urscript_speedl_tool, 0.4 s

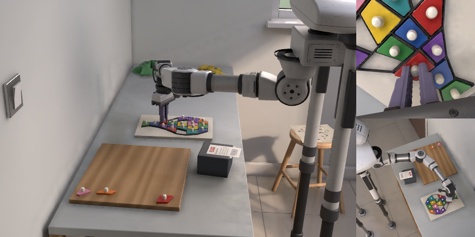R -49 813 1975, 0 100 1, -56 1 -83, 11. Base. Camera 851, 1 38 92, 100 -2 0

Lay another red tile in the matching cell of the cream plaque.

speedl(in_tool([0.000, 0.000, 0.016, 0.00, 0.00, 0.00]), a=5)
rq_move(194)
set_base([0.000, 0.000, 0.000])
